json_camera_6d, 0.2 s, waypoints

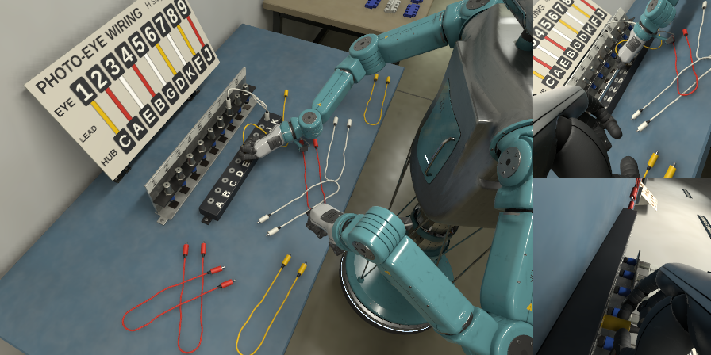R -76 -92 1141, -80 -5 60, -51 58 -64, 1, tips 13 35 106, 20 57 108, 6 45 63. L 122 131 794, 0 60 80, 59 65 -49, 14, tips 17 -26 107, 17 -68 107, 6 -43 75. Base. Camera 909, 0 -60 -80
{"right": {"position": [-0.076, -0.092, 1.141], "rotation": [0.316, 0.811, 0.492, -0.506, 0.582, -0.636], "gripper": 0.001, "thumb": [0.013, 0.035, 0.106], "index": [0.020, 0.057, 0.108], "middle": [0.006, 0.045, 0.063]}, "left": {"position": [0.122, 0.131, 0.794], "rotation": [0.811, -0.471, 0.348, 0.585, 0.649, -0.486], "gripper": 0.014, "thumb": [0.017, -0.026, 0.107], "index": [0.017, -0.068, 0.107], "middle": [0.006, -0.043, 0.075]}, "base": [0.000, 0.000, 0.000]}

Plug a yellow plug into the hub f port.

{"right": {"position": [-0.077, -0.092, 1.141], "rotation": [0.321, 0.808, 0.494, -0.507, 0.587, -0.631], "gripper": 0.006, "thumb": [0.013, 0.032, 0.105], "index": [0.019, 0.060, 0.108], "middle": [0.006, 0.045, 0.063]}, "left": {"position": [0.123, 0.131, 0.794], "rotation": [0.811, -0.471, 0.347, 0.585, 0.649, -0.486], "gripper": 0.014, "thumb": [0.017, -0.026, 0.107], "index": [0.017, -0.068, 0.107], "middle": [0.006, -0.043, 0.074]}, "base": [0.000, 0.000, 0.000]}
